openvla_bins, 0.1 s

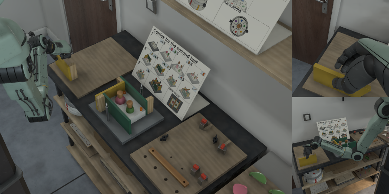R -457 -216 2008, -20 45 87, 81 -43 40, 24, tips 19 34 149, 31 77 150, 8 78 150, -13 48 80. Camera 1434, 0 -69 -73

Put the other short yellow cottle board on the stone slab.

128 131 132 128 128 128 53 128 128 128 128 128 128 128 128 128 128 128 128
